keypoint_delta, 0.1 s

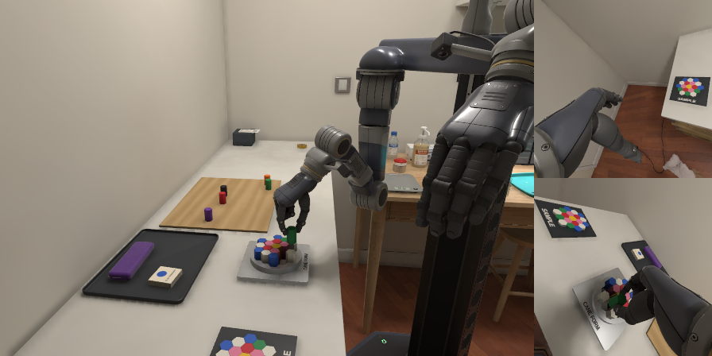R 57 420 781, 0 100 0, -93 0 -37, 8, tips 15 31 124, 16 63 125, 7 45 62, -10 43 56, -22 42 51. L 214 169 372, 0 100 0, 79 0 62, 96, tips 15 12 123, 21 -106 124, 4 -106 125, -13 -107 122, -28 -104 102. Base. Camera 522, 0 34 94, 100 1 0

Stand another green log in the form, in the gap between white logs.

R501505501492501495507501501t501511497i502489497m500500500r500500500l500500500 L500500500500500501500500501 B500500500
